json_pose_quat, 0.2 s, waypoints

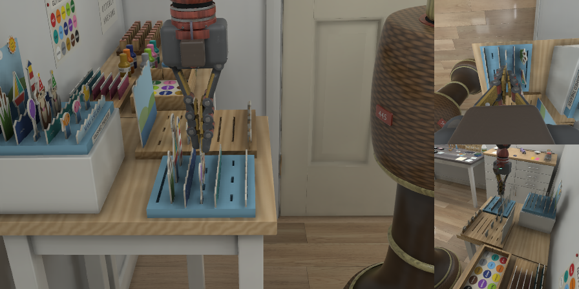R 642 191 906, -1 0 -100, 95 -32 -1, 1. Camera 808 943 1261, -22 -87 -43, -96 26 -4
{"arm": {"position": [0.642, 0.191, 0.906], "rotation": [0.002, -0.811, -0.585, 0.003], "gripper": 0.001}}

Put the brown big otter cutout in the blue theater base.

{"arm": {"position": [0.642, 0.191, 0.901], "gripper": 0.000}}
